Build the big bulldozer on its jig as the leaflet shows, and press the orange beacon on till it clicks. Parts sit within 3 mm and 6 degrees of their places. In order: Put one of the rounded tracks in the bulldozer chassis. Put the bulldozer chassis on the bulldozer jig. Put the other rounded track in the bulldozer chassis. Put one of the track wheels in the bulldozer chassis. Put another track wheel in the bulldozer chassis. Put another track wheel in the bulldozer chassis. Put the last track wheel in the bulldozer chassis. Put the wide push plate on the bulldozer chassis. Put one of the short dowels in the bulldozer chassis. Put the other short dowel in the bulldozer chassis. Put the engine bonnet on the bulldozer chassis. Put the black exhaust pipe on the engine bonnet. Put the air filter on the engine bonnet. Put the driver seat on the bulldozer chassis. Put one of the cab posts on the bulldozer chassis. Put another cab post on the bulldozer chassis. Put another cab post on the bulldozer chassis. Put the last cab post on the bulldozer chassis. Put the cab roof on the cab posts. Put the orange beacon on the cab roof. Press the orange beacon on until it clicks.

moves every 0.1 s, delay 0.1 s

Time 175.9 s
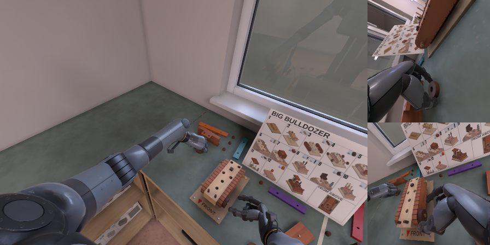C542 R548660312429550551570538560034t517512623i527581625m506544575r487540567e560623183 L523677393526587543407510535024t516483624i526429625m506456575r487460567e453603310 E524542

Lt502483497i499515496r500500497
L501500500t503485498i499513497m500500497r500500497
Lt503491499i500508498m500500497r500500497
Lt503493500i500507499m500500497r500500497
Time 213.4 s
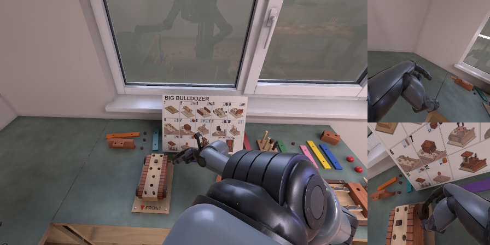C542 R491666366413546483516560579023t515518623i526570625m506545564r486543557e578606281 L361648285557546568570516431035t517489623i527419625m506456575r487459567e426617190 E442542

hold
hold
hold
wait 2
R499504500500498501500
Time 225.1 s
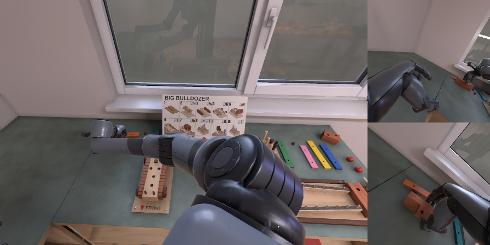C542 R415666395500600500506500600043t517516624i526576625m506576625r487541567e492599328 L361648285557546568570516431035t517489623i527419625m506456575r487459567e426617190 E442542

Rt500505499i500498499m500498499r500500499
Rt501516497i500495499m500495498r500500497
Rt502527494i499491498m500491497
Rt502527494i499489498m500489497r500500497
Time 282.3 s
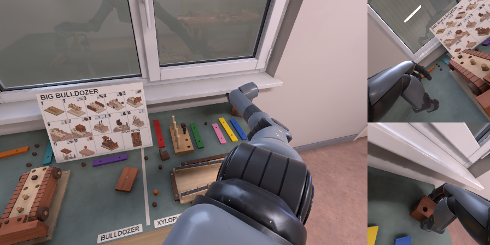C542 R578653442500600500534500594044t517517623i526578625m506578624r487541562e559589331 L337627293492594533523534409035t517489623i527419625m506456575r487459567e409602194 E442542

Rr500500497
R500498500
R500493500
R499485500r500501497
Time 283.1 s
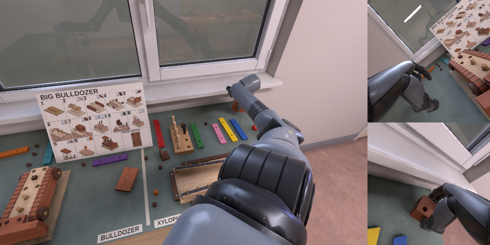C542 R575639440500600501531499595044t517518623i526578625m506578624r487542557e568586326 L337627293492594533523534409035t517489623i527419625m506456575r487459567e409602194 E442542

R472460481499492500500e525490482
R466466477499490500500
R461475474499488501500
R457484472499487501500
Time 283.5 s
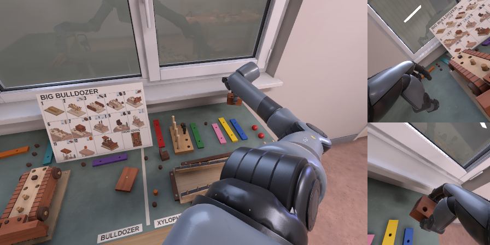C542 R561624431501600501516499599044t517518623i526578625m506578624r487542557e577584318 L337627293492594533523534409035t517489623i527419625m506456575r487459567e409602194 E442542

R455492470499487500500
R454498469499487500500
R454500469499486501500e506504488
R453501470499486501500e506502490
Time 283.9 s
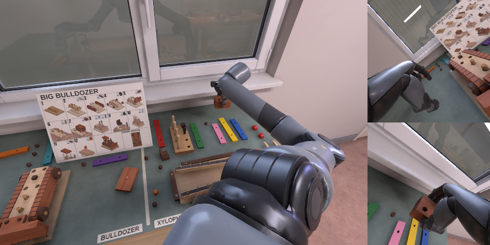C542 R541622418501600501496499600044t517518623i526578625m506578624r487542557e581587312 L337627293492594533523534409035t517489623i527419625m506456575r487459567e409602194 E442542

R453501470499486501500e504502493
R454500469499486501500e502503494
R454501469499486500500e501502496
R454501470500486500500e499502500
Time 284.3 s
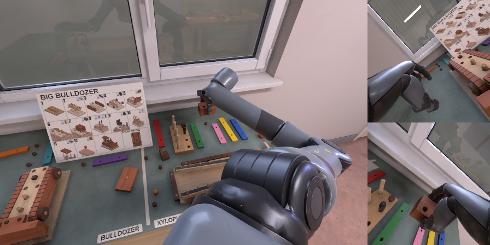C542 R521622404501600501476499597044t517518623i526578625m506578624r487542557e582587309 L337627293492594533523534409035t517489623i527419625m506456575r487459567e409602194 E442542

R453500470500486501500e498501502
R454500470499486501500
R454500470499487500500
R454500469500487500500
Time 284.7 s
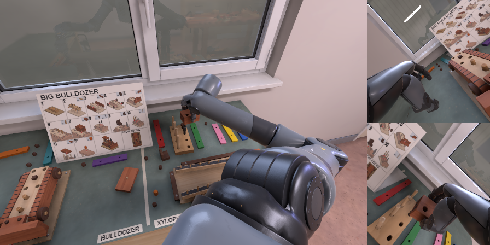C542 R500622391501600501456500590044t517518623i526578625m506578624r487542557e580588311 L337627293492594533523534409035t517489623i527419625m506456575r487459567e409602194 E442542

R455499469500486501500
R455499470499486501500
R455500470499487501500e488497517
R454500470500487501500
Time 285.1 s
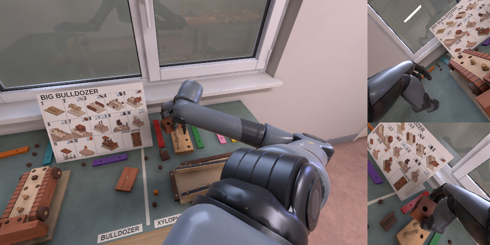C542 R480622378500600501439500579044t517518623i526578625m506578624r487542557e576588317 L337627293491594533523534409035t517489623i527419625m506456575r487459567e409602194 E442542

R455500470500486500500
R455499470500486500500
R455499470500486501500
R455499470499487501500
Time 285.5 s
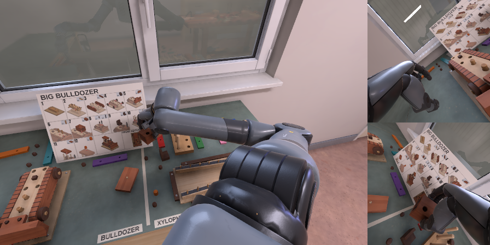C542 R460622364500600501423499564044t517518623i526578625m506578624r487542557e567587326 L337627293491594533523534409035t517489623i527419625m506456575r487459567e409602194 E442542

R455499470499487501500
R454499470500486501500
R454499470500486501500
R454500470500487501500
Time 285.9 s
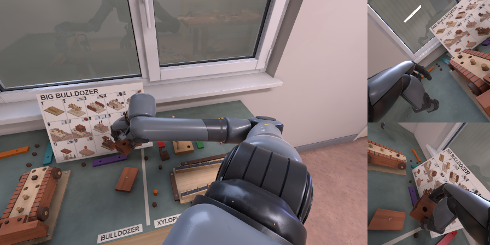C542 R440622351500600501412500547044t517518623i526578625m506578624r487542557e552589335 L337627293491594533523534409035t517489623i527419625m506456575r487459567e409602194 E442542

R454500470500487501500
R454499470499486501500
R454499470499486501500
R454499470500486501500
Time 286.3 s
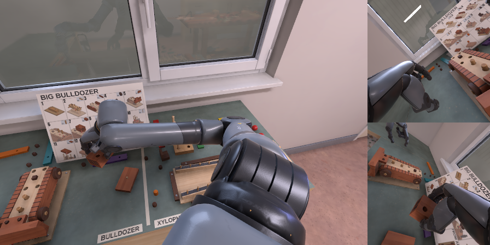C542 R420622338500600501404500528044t517518623i526578625m506578624r487542557e532593338 L337627293491594533523534409035t517489623i527419625m506456575r487459567e409602194 E442542

R454499469500486501500
R454499469500487501500
R454500470500487501500
R454500470499486501500
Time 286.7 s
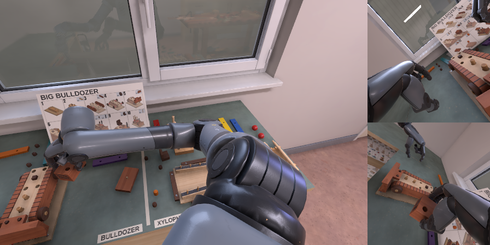C542 R400622325500600501400500508044t517518623i526578625m506578624r487542557e512595337 L337627293491594533523534409035t517489623i527419625m506456575r487459567e409602194 E442542

R454499469499486501500
R455499470500487501500
R458499472500488501500
R463500475500489501500
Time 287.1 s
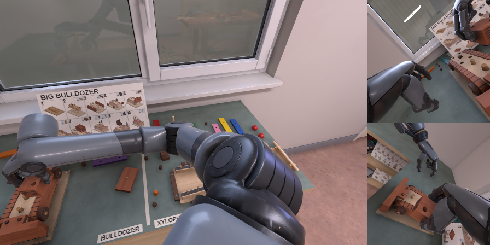C542 R381622312500600501401500488044t517518623i526578625m506578624r487542557e492593332 L337627293492594533523534409035t517489623i527419625m506456575r487459567e409602194 E442542

R471504481500492501500
R480508487499494501500
R490512492
R496512497500499501500
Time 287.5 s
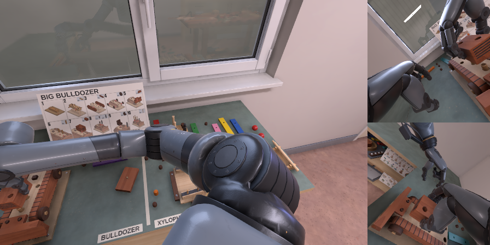C542 R372625305499600500402499478044t517518623i526578625m506578624r487542557e483591327 L337627293492594533523534409035t517489623i527419625m506456575r487459567e409602194 E442542

R499508500
hold
hold
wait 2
R500502500499499499500
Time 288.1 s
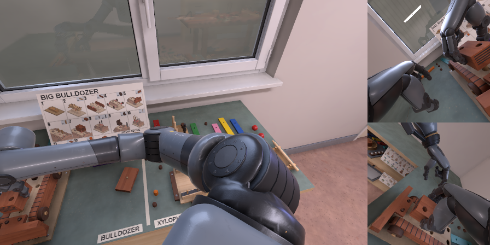C542 R371628305499600500402499478044t517518623i526578625m506578624r487542557e483592327 L337627293492594533523534409035t517489623i527419625m506456575r487459567e409602194 E442542

R500504500498499498500
R499504500498499499500
R500505499
R501507500
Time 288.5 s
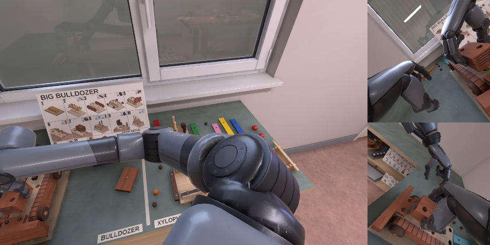C542 R371629305500600498403500476044t517518623i526578625m506578624r487542557e482592326 L337627293492594533523534409035t517489623i527419625m506456575r487459567e409602194 E442542

R501508500
R500509500
R500509500
R500506500
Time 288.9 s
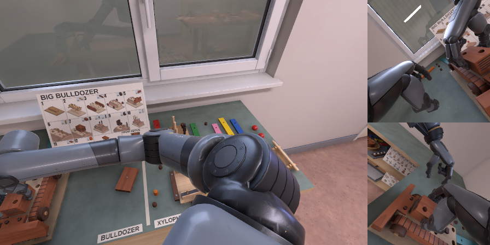C542 R371633305500600498403500476044t517518623i526578625m506578624r487542557e483594325 L337627293492594533523534409035t517489623i527419625m506456575r487459567e409602194 E442542

hold
hold
hold
hold
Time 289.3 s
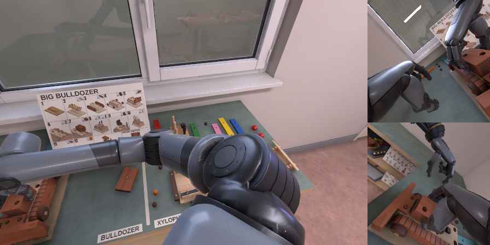C542 R371634305500600498403500476044t517517623i526578625m506578624r487542557e483594325 L337627293492594533523534409035t517489623i527419625m506456575r487459567e409602194 E442542

Rt502517497i499491499m500491498
Rt500499500i500499500m500499500
Ri500501500m500501500
Rt500499500i500502500m500502500
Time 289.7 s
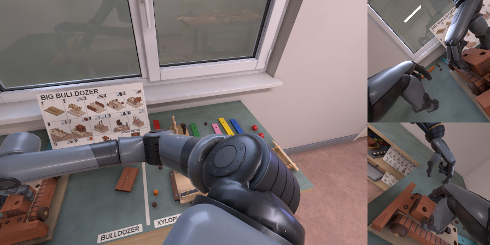C542 R371634305500600498403500476046t517515623i526578625m506578624r487542557e483594325 L337627293492594533523534409035t517489623i527419625m506456575r487459567e409602194 E442542

Rt500499500i500502500m500502500
Rt500498500i500503500m500503500
Rt500494500i500504500m500505500r500499504
Rt500496500m500504500r500499505
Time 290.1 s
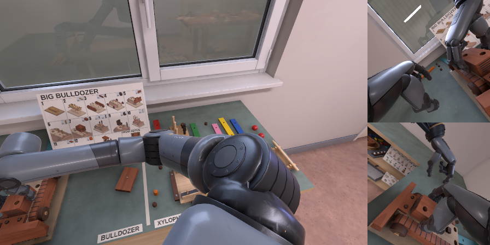C542 R371634305500600498403500476051t516514623i527581625m506581624r487542557e483594325 L337627293492594533523534409035t517489623i527419625m506456575r487459567e409602194 E442542

Rt500498500i500501500m500501500r500499507
Ri500499500m500498500r500500506
Rt500501500
Rr500500503
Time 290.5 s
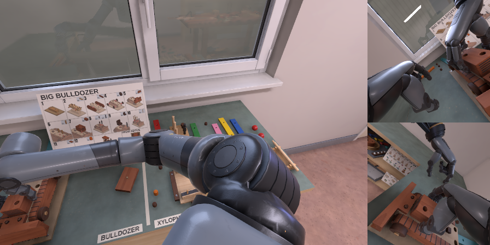C542 R371634305500600498403500477056t516511623i527583625m506583624r487541565e483594325 L337627293492594533523534409035t517489623i527419625m506456575r487459567e409602194 E442542

hold
hold
R500492500t500496500i500504500m500504500
R500484500
R501478500
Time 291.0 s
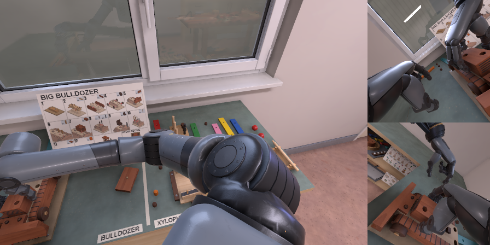C542 R371632305500600498403500477058t516510623i527584625m506584624r487541567e483593326 L337627293492594533523534409035t517489623i527419625m506456575r487459567e409602194 E442542

R501475500i500501500
R502475502500501500500
R504479503500502500500t500504500i500497500m500497500
R512487508500504500500t500510500i499492500m500492500
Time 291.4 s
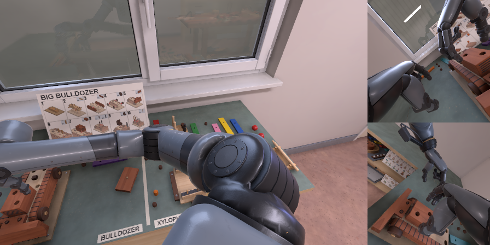C542 R372622306500600498403500478062t516507623i527586625m506586624r487541567e482590328 L337627293492594533523534409035t517489623i527419625m506456575r487459567e409602194 E442542

R521493515500507500500t500513500i499488500m500488500
R531497522500511499500t500512500i499488500m500488500
R539499527500513499500t501502500i500499500m500499500e538506517
R543500530500515500500t501512498i500494499m500495499r500500498e544506516
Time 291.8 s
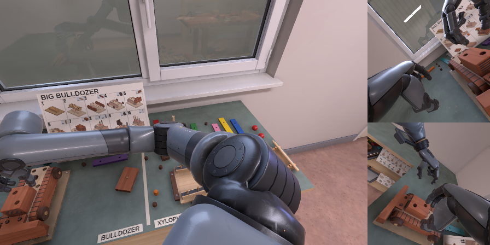C542 R382619313500600498400500491037t516520623i526574625m506574624r487541567e495592334 L337627293492594533523534409035t517489623i527419625m506456575r487459567e409602194 E442542

R544500531500516500500t500501500i500497500m500497500r500499500e545505513
R545500532500516499500t500502500
R545500532500515499500t500504500i500497500m500498500r500500501
R545500532500515499500t501517496i499491498m500493498r500500498
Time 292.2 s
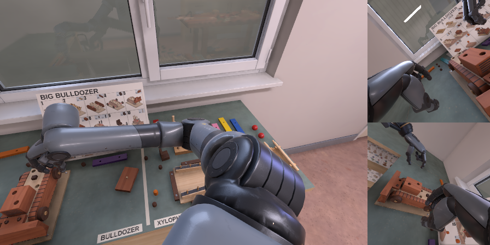C542 R402618327499600498401499514031t517523623i526571625m506571624r487540566e516594339 L337627293492594533523534409035t517489623i527419625m506456575r487459567e409602194 E442542

R545501532500516499500t500501500i500498500m500499500r500501500
R545501532500516499500t500495501i500502500m500501501
R544500532500516499500
R544500532501516499500r500500501
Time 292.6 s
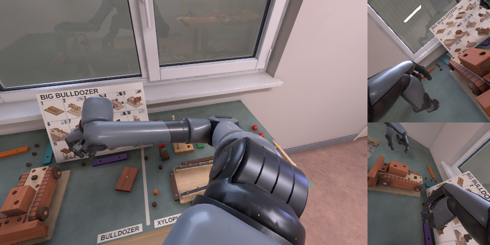C542 R422618341499600499407500538025t517527623i525568624m506569624r487541566e535592339 L337627293492594533523534409035t517489623i527419625m506456575r487459567e409602194 E442542

R545500532501516499500
R545500532500516500500
R545501532500516500500
R545501533500516499500
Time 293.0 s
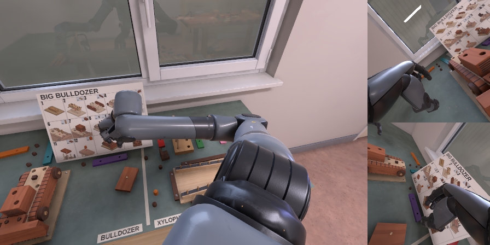C542 R441618355498600499419499559029t517524623i526570624m506570625r487540567e553588335 L337627293492594533523534409035t517489623i527419625m506456575r487459567e409602194 E442542

R545500533500516499500
R545500532500516499500
R545501532501516499500
R545501533501517499500
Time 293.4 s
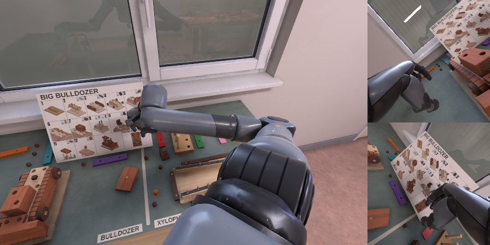C542 R461618369499600500436500577030t517524623i526570624m506570625r487540567e566587328 L337627293492594533523534409035t517489623i527419625m506456575r487459567e409602194 E442542

R545501533500517499500e519498485
R546502533500516499500
R545504533500516499500
R543510531500515499500
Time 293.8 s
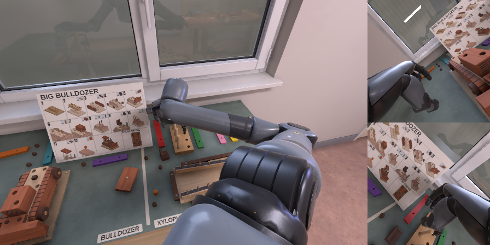C542 R481619384499600500456500590030t517524623i526570624m506570625r487540567e573587321 L337627293492594533523534409035t517489623i527419625m506456575r487459567e409602194 E442542

R540517529501514499500
R533521523501512499500
R524522517500509500500
R515518511500506500500e502502496
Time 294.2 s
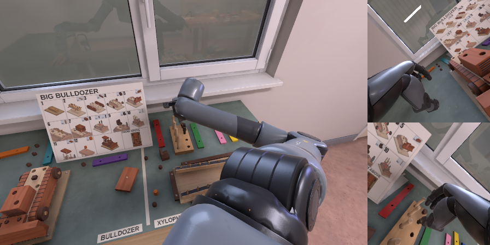C542 R496626395500600500475500597030t517524623i526570624m506570625r487540567e575590316 L337627293492594533523534409035t517489623i527419625m506456575r487459567e409602194 E442542

R509513506
R504507502501501499500
R501502500
hold
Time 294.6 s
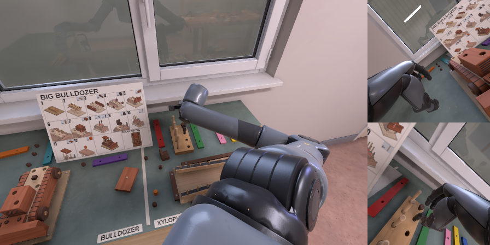C542 R500631398500600500479500598030t517524623i526570624m506570625r487540567e576590315 L337627293492594533523534409035t517489623i527419625m506456575r487459567e409602194 E442542

hold
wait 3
R500505500
R500511500
R500517501499500501500
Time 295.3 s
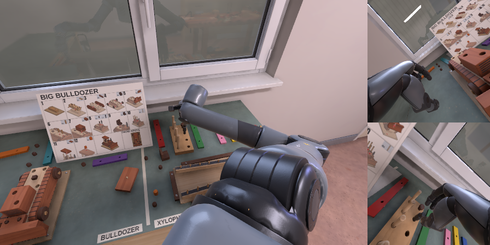C542 R500633398500600501479499598030t517524623i526570624m506570625r487540567e575591315 L337627293492594533523534409035t517489623i527419625m506456575r487459567e409602194 E442542

R500521500
R500520500
R500518500t500502500i500498500m500498500
R500513500t500503499i500499500
